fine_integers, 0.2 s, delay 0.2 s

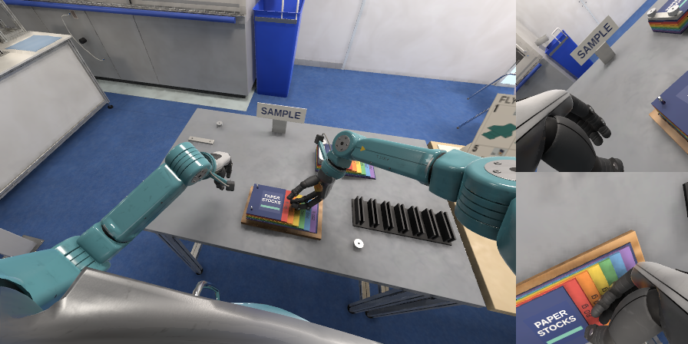R 441 -18 82, -43 80 -41, -6 -48 -87, 11, tips 15 32 123, 19 58 125, 4 59 125. L 447 196 110, 0 0 -100, -100 1 0, 29, tips 15 -25 125, 21 -69 125, 4 -69 126. Base. Camera 105 16 636, 60 13 -79, 21 -98 0
44118,-1831,8191,-20197,-2119,4941,1109,1455,3224,12346,1923,5795,12472,405,5871,12481,44719,19648,11007,22117,-22294,-14,2937,1529,-2458,12467,2103,-6874,12497,428,-6916,12581,0,0,0

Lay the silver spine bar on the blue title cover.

43964,-3172,9212,-16189,4228,2791,3960,1462,1969,12397,2123,7395,12572,405,7471,12581,44704,19637,11032,22122,-22297,-23,2943,1538,-2376,12394,2101,-6894,12501,428,-6908,12584,10,13,3
